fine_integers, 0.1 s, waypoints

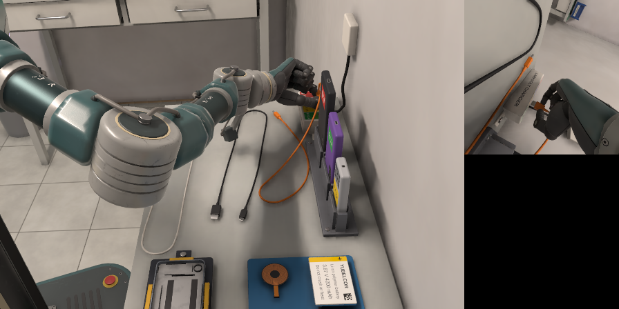R 667 -155 63, 88 -33 -33, 33 94 -5, 4, tips 18 33 107, 18 59 109, 6 45 62, -10 44 55, -23 43 50. Base. Camera 253 -896 597, 22 75 -63, 94 -33 -6
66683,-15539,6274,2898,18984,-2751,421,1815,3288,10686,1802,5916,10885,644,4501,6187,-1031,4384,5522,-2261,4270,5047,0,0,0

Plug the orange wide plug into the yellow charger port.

66599,-15592,6143,2603,19001,-3207,0,1816,4787,9886,2101,4415,9984,642,4499,6194,-1038,4340,5517,-2214,4203,4981,-71,-54,-3
